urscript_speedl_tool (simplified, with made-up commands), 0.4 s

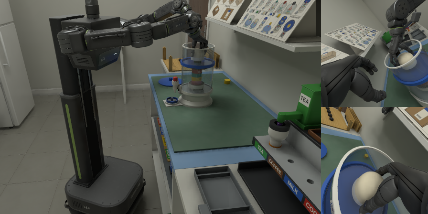R 200 314 1310, -1 100 -1, 77 1 64, 76, tips 12 -4 105, 19 85 106, 6 83 105, -8 34 53, -18 33 48. L 202 209 1481, 22 93 -30, -56 37 74, 48, tips 13 -9 104, 20 -69 105, 5 -70 105, -9 -34 56, -18 -33 50. Base. Camera 603, 0 43 90, 100 1 0

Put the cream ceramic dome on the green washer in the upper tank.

right: speedl(in_tool([-0.003, 0.002, 0.000, -0.01, 0.01, -0.54]), a=5)
right: rq_move(39)
right: set_thumb([0.002, 0.011, 0.000])
right: set_index([0.000, 0.000, 0.000])
right: set_middle([-0.002, -0.015, 0.000])
right: set_ring([0.000, 0.000, 0.005])
right: set_little([-0.001, 0.000, 0.005])
left: speedl(in_tool([0.000, 0.000, 0.000, 0.00, 0.00, 0.00]), a=5)
left: rq_move(103)
left: set_thumb([0.000, 0.000, 0.000])
left: set_index([0.000, 0.000, 0.000])
left: set_middle([0.000, 0.000, 0.000])
left: set_ring([0.000, 0.000, 0.000])
left: set_little([0.000, 0.000, 0.000])
set_base([0.000, 0.000, 0.000])
